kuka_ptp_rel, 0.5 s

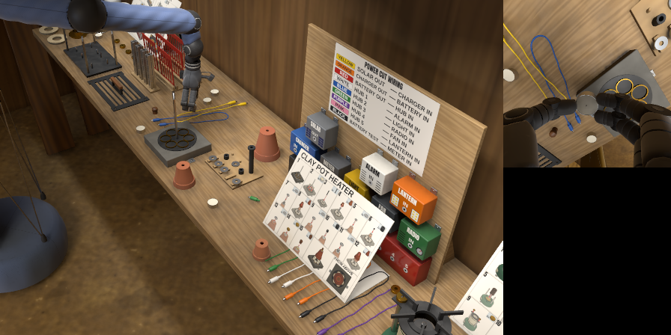R joints 105 62 -127 80 -70 14 -119, 741 -672 133, -5 5 -100, -69 -72 0, 27, tips 0 -27 159, 15 23 160, -15 22 160. Torso joints 879. Base. Camera -227 -2440 1439, 45 63 -63, 82 -57 1

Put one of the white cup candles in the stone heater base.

PTP_REL {A1 -3.25, A2 5.24, A3 1.78, A4 -2.52, A5 0.40, A6 -1.50, A7 -7.85}
GRIP(12.5)
SET_thumb({thumb_x 0.0, thumb_y -1.2, thumb_z 1.4})
SET_index({index_x 0.0, index_y 1.8, index_z 1.0})
SET_middle({middle_x 0.0, middle_y 2.8, middle_z 1.8})
SET_torso({t1 -9.6})
